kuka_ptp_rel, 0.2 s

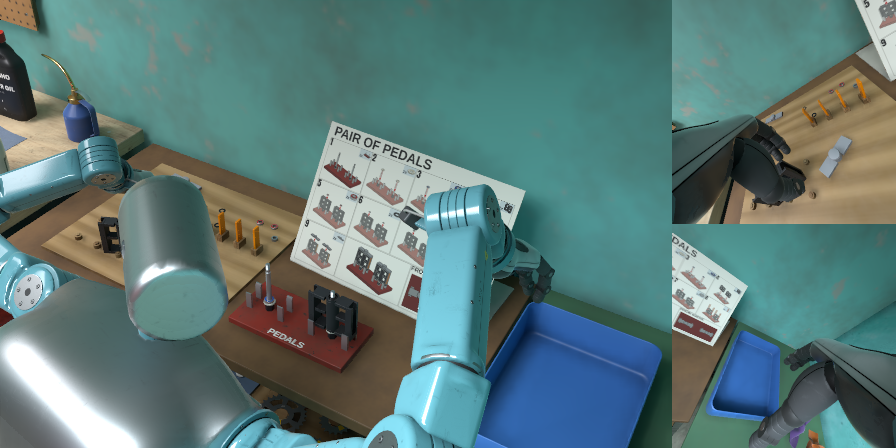R joints 26 134 26 106 120 -80 44, 422 -340 361, 0 0 -100, 97 -26 0, 96, tips 15 -12 123, 21 106 124, 4 106 125. L joints 145 96 -106 137 70 -97 67, 410 423 130, 0 -1 -100, -85 -52 1, 40, tips 15 -19 125, 21 -75 125, 4 -74 125. Torso joints 188. Base. Camera -293 -671 1067, 61 52 -60, 66 -75 1

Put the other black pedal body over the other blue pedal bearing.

L: PTP_REL {A1 -1.52, A2 6.81, A3 2.26, A4 -3.83, A5 -2.55, A6 1.65, A7 -8.29}
